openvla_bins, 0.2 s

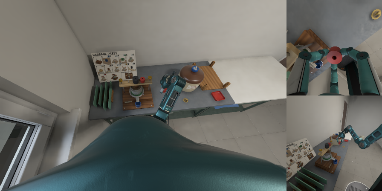R 168 -54 776, -1 35 94, 38 87 -32, 36, tips 0 -26 152, 24 14 152, -22 13 152. Base. Camera 858, 0 -50 -87

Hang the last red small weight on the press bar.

97 113 115 129 115 102 37 128 128 128 128 128 128 128 128 128 128 128 128
